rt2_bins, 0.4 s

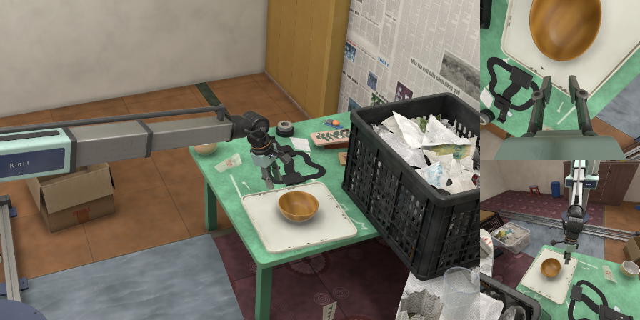R 977 138 103, 29 -7 -95, -85 -47 -22, 31. Camera 270 -1263 1265, 32 76 -57, 93 -38 1

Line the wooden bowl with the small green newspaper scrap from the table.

0 126 201 126 138 149 83 165
